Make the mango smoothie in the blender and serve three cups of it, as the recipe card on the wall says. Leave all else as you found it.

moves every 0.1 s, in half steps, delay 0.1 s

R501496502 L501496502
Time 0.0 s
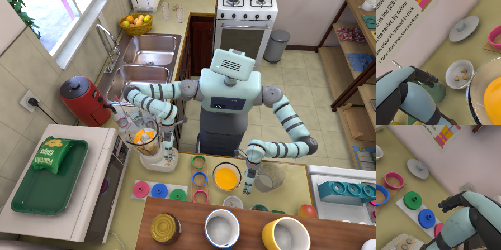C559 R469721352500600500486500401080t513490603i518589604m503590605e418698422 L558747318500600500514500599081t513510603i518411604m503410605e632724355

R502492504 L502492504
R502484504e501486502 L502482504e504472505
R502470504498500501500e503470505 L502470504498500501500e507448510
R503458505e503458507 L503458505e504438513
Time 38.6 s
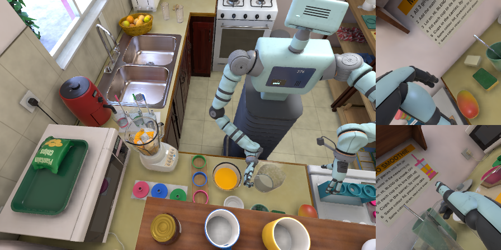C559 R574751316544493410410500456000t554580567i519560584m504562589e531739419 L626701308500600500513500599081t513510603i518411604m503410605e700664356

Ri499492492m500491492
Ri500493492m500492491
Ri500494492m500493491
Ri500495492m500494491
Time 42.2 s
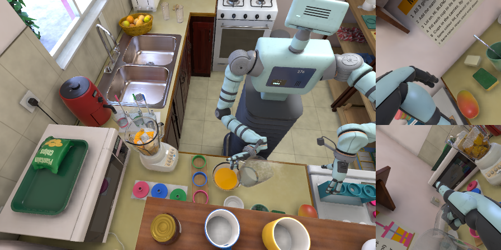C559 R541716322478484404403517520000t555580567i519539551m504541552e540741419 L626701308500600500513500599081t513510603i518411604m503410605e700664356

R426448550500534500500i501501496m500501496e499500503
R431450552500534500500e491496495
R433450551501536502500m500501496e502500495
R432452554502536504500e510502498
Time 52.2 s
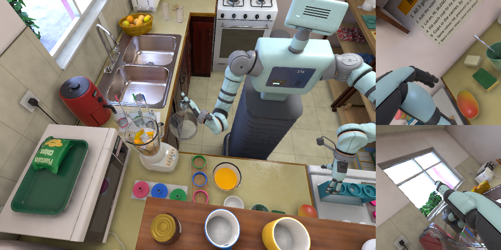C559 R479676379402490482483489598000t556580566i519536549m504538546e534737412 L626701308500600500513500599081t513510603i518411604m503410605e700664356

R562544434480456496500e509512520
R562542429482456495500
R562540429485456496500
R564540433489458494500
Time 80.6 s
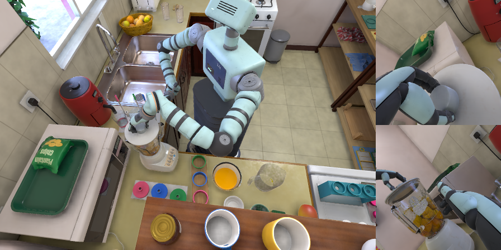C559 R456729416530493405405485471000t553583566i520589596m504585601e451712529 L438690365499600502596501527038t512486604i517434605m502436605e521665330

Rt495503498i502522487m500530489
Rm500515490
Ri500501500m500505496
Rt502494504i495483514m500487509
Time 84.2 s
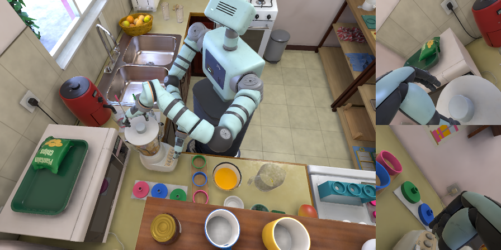C559 R473751353471592473480466408000t517537568i515539604m506536563e466717458 L438676365499600502597500526065t512500604i518423605m504422605e520656332

R496496496499502507500e504492487
R499498501
hold
hold
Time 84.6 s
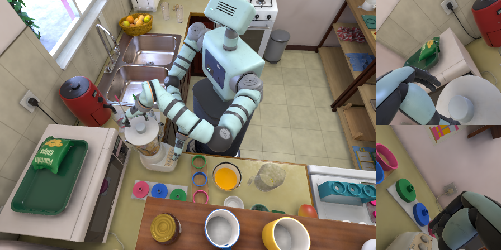C559 R471750351466590472480464409000t517537568i515539604m506536563e467715455 L438676365499600502597500526065t512500604i518423605m504422605e520656332

hold
hold
R501498504 L501498504
L501498507
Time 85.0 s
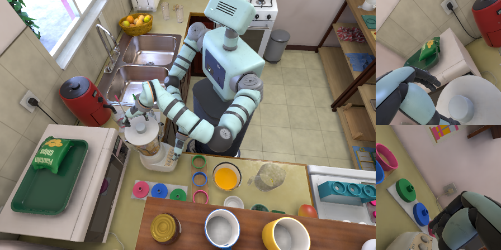C559 R471750351466590472480464409000t517537568i515539604m506536563e467715455 L438676365499600502597500526065t512500604i518423605m504422605e520656332

hold
hold
hold
hold
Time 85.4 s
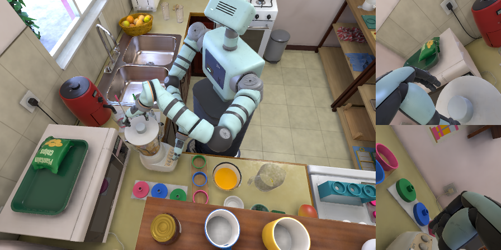C559 R471751351466590472480464409000t517537568i515539604m506536563e467715455 L438677365499600502597500526065t512500604i518423605m504422605e520656332

hold
hold
hold
hold
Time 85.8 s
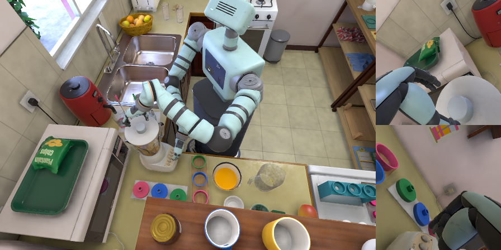C559 R471751351466590472480464409000t517537568i515539604m506536563e467715455 L438677365499600502597500526065t512500604i518423605m504422605e520656332

hold
hold
hold
hold
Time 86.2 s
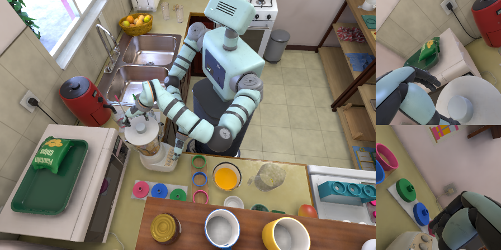C559 R471751351466590472480464409000t517537568i515539604m506536563e467715455 L438677365499600502597500526065t512500604i518423605m504422605e520656332

hold
R497506506
R492518506500502500500e493492499
R489528506e489486497
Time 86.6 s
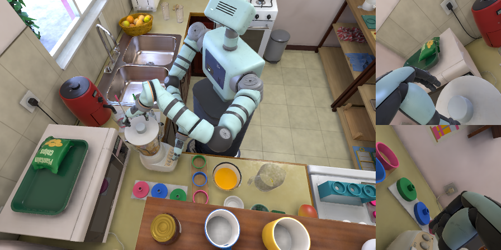C559 R471752351466590473479464409000t517537568i515539604m506536563e467715456 L438677365499600502597500526065t512500604i518423605m504422605e520656332

R486532506e489486497 L500496503
R487532507e490484496
R489526509e490484496
R494518511e490488499
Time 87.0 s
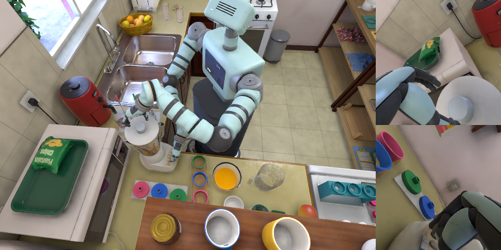C559 R467760352465590473479464409000t517537568i515539604m506536563e465712455 L438676365499600502597500526065t512500604i518423605m504422605e520656332

R499510513e490492501
R501502516e492498509
R504498518e492502511
R506496520
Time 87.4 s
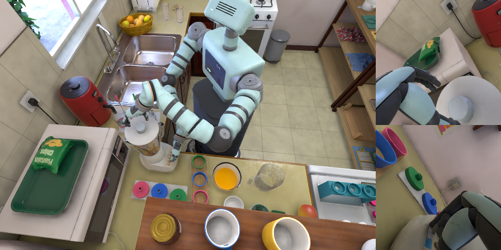C559 R467762355466590473479464409000t517537568i514542605m506536563e463711455 L438676365499600502597500526065t512500604i518423605m504422605e520656332

R504498521
R503498520
R503498517
Ri501496499
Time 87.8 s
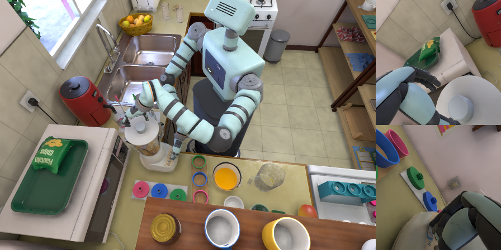C559 R468762358466590473479464409000t517537568i514543606m506536563e461712458 L438676365499600502597500526065t512500604i518423605m504422605e520656332

hold
Ri501493498
Ri501493498
Ri501492497
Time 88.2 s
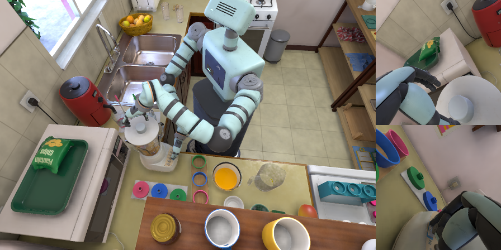C559 R468762358466590473479464409000t517537568i514544606m506536563e461712459 L438676365499600502597500526065t512500604i518423605m504422605e520656332

Ri501491497
hold
Ri501490496
R501496504
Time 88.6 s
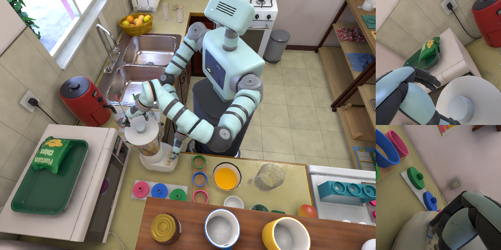C559 R468762358466590473479464409000t517537568i514544606m506536563e461712459 L438676365499600502597500526065t512500604i518423605m504422605e520656332

R503488506i502489496
R506480506i501492497
R506476508i501493497
R503474514i501496499
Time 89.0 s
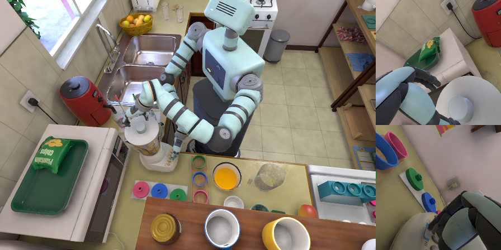C559 R469760358466590473479464409000t517537568i515536603m506536563e460712459 L438676365499600502597500526065t512500604i518423605m504422605e520656332

R499478527i499503502
R493486535i499506503
R490496533i499504501
R490504524i500502501e489498517
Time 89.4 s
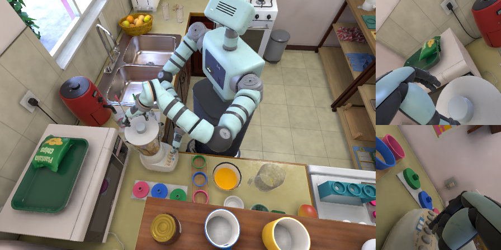C559 R468756364466590473479464409000t517537568i515538604m506536563e457712463 L438676365499600502597500526065t512500604i518423605m504422605e520656332

R492512514e493498507
R494516506
R494514503
R497506503
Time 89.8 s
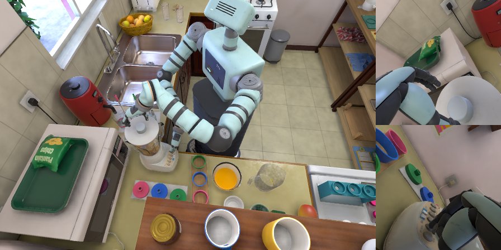C559 R466759366466590473479464409000t517537568i515540605m506536563e455712466 L438676365499600502597500526065t512500604i518423605m504422605e520656332

R497504503
Ri499501500
hold
hold
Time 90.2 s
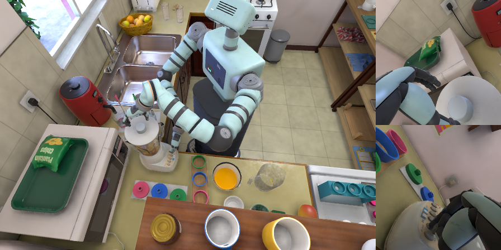C559 R466760366466590472479464409000t517537568i514540605m506536563e455712466 L438676365499600502597500526065t512500604i518423605m504422605e520656332

Ri500499500
hold
hold
Ri500501500 Lt500501500i500497499m500499500
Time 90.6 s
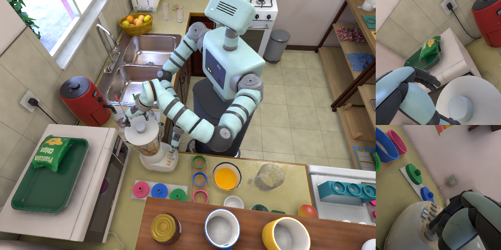C559 R466760366466590472479464409000t517537568i514540604m506536563e455712466 L438676365499600502597500526065t512500604i518423605m504422605e520656332

Lt500509499i500488497m500493499
Lt500520494i500477491m500483495
Ri499501500 Lt499526489i500473487m500475490
Lt500523486i500478487m500476488
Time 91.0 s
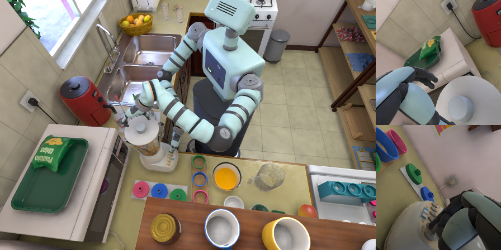C559 R466760366466590473479464409000t517537568i515539604m506536563e455712466 L438676365499600502597500526081t512512602i518407600m504412602e520656332

Lt500514490i500488492m500485492
Lt501506494m500490494
Lt501502497m500495497
hold
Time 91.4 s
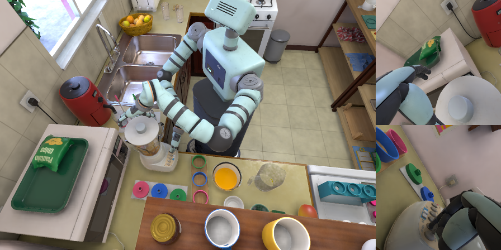C559 R466760366466590473479464409000t517537568i515539604m506536563e455712466 L438676365499600502597500526081t513530590i518390590m503391592e520656332

Lt500501499
Lt500499502i500502502m500502502
R500498503 L500502511500504503500t500493507i500507506m500507506
R503490503 L499508524500508506500t500488509i500512509m500512509
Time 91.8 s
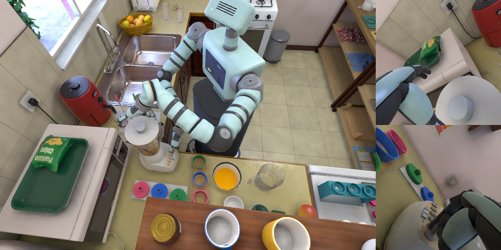C559 R466760366466590473479464409000t517537568i515539604m506536563e455712466 L438676365499600502597501526081t513531590i518391591m503390592e520656332

R507478501i499502501 L497520542501514513500i500507505m500511508
R514466500 L496530564502520521500t500493504i500507504m500506503
R520464508500504494500 L498544582503526528500t500500501i500502501m500500499
R521470521501508487500i500501500 L499556592506528534500t500498500i500509504m500503500
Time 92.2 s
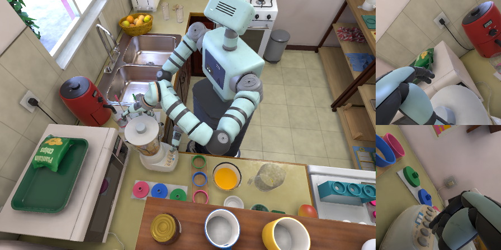C559 R468755366466590473478465409000t517537568i514540604m506536563e455712465 L436683376487599503598513513081t513519598i518401598m504401600e520662331

R520488542504514479500e497512523 L500568596510522538500t500504497i500501501m500501501
R517508565507522470500e500526540 L502578595514514540500t500499500e497626520
R515524585510530462500e506542559 L503588588517498528500t500493503i500502501m500501500
R512536602513534456500i500501501e509550576 L503598574518482515500t500501500i500499500m500500501
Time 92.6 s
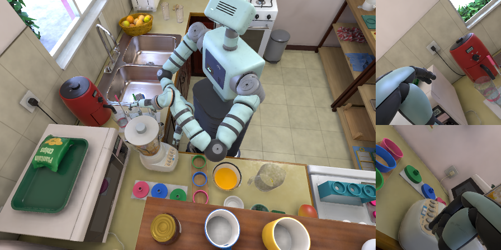C559 R472755377481596480460474412000t517537568i515538604m506536563e455715471 L436699396462591515592538503081t513520598i518403600m504402600e519683333

R510538615514534455500e512548588 L497602559518470496500t500498501i500501500
R509540622514536455500e513544598 L492602548518464476500t500490504i500507503m500504502
R510540623514536455500i500501500e516536600 L486596537517466463500t499500500i500499500m499500500
R512540624515536456500e517526605 L482588530514470458500t500502499i500497499m500499500
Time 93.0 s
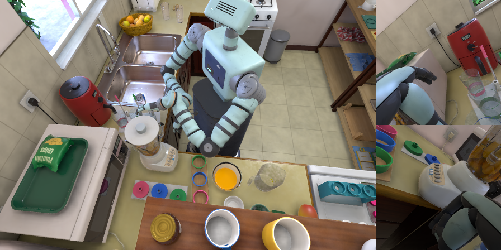C559 R475764402511599491434501425000t517537568i515539604m506536563e457726490 L435722409466592519591528529081t513514601i518408602m504404601e515705346

R516536620518536456500e522516600 L485566521511478463500
R523532613518536456500e523508596 L490544513510486473500
R526528599517532460500 L496524504506494483500
R529524582517528466500 L500506500501498493500t500501500
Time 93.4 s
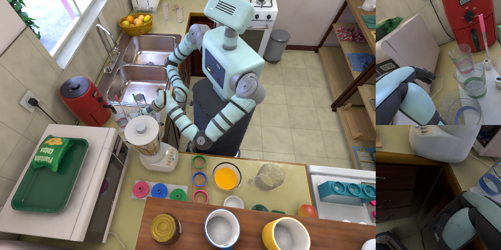C559 R480771428541591495422532447000t517537568i515540604m506536563e462730513 L432736413487596524590502544081t513518599i518403600m503402601e509710358

R521516558513522476500 L501498499
R514508534507514484500
R509502517504506493500
hold
